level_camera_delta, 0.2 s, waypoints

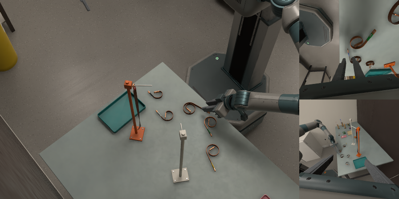R -240 1170 1123, 46 61 -64, -89 27 -38, 128. L 193 1621 868, -48 81 34, -58 0 -82, 26. Camera 2474, -4 87 49, 100 5 0

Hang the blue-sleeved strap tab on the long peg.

R500500500 L498500502
